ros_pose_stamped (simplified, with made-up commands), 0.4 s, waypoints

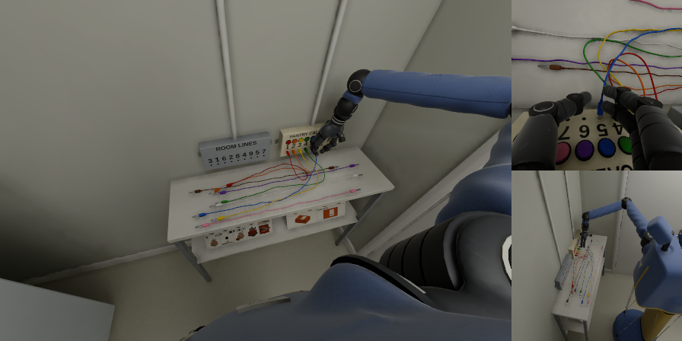R 675 -611 138, 11 15 -98, 12 98 16, 17, tips 0 -20 176, 15 19 177, -15 19 178. Base. Head -22 48. Camera 129 -40 793, 62 -25 -75, -37 -93 0
pose: {position: {x: 0.6748, y: -0.6114, z: 0.1376}, orientation: {x: 0.063, y: 0.994, z: 0.077, w: 0.049}}
gripper: {position: 0.0166}
thumb: {thumb_x: 0.0000, thumb_y: -0.0201, thumb_z: 0.1760}
index: {index_x: 0.0152, index_y: 0.0189, index_z: 0.1774}
middle: {middle_x: -0.0152, middle_y: 0.0190, middle_z: 0.1777}
base: {forward: 0.0000, left: 0.0000, turn_left: 0.000}
head: {pan: -0.384, tilt: 0.837}

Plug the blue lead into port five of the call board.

pose: {position: {x: 0.6622, y: -0.6186, z: 0.1187}, orientation: {x: 0.072, y: 0.995, z: 0.029, w: 0.059}}
gripper: {position: 0.0185}
thumb: {thumb_x: 0.0000, thumb_y: -0.0216, thumb_z: 0.1768}
index: {index_x: 0.0152, index_y: 0.0195, index_z: 0.1784}
middle: {middle_x: -0.0152, middle_y: 0.0191, middle_z: 0.1777}
